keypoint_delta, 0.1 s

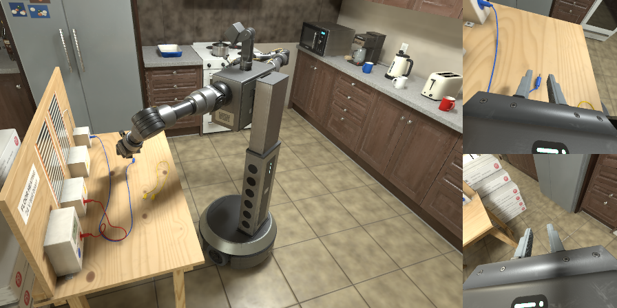R -80 715 2049, -84 53 14, 17 0 99, 30. L -490 882 1297, -22 59 78, 96 0 27, 30. Base. Camera 976, 3 56 83, 100 -6 0

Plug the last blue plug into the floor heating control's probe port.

R499500500 L501523499513500501512501507 B500500500
